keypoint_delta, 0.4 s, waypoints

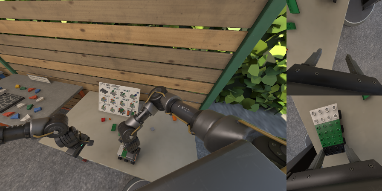R -63 732 191, 0 100 1, 27 -1 96, 63. L -361 665 192, 0 100 0, -27 0 -96, 77. Base. Camera 816, 0 69 72, 100 0 0

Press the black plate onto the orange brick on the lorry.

R502500500496500486504500514 L500500502500500499498500499 B500500500
